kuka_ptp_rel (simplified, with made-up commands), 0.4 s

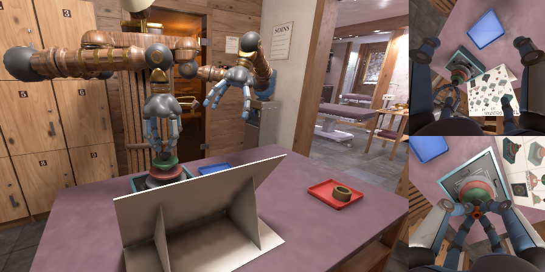R joints 25 90 -87 99 90 -93 138, 666 -6 227, 0 0 -100, 43 -90 0, 25, tips 0 -23 178, 22 0 178, -1 21 179, -22 1 178. L joints 68 79 -68 120 101 -96 -28, 579 278 318, 6 -34 -94, -15 93 -34, 195, tips 0 110 179, 110 0 179, 0 -110 179, -110 0 178. Torso joints 372. Base. Camera 1294 -85 469, -89 32 -32, 34 94 1

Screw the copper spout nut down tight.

R: PTP_REL {A1 -0.03, A2 0.12, A3 -0.07, A4 -0.13, A5 0.13, A6 0.03, A7 -12.51}
R: GRIP(30.5)
R: SET_thumb({thumb_x 0.0, thumb_y -6.6, thumb_z 2.1})
R: SET_index({index_x 7.7, index_y 0.3, index_z 1.7})
R: SET_middle({middle_x -0.6, middle_y 7.3, middle_z 1.7})
R: SET_ring({ring_x -7.5, ring_y 0.5, ring_z 1.7})
L: PTP_REL {A1 -0.06, A2 0.04, A3 0.02, A4 -0.08, A5 0.03, A6 -0.02, A7 0.00}
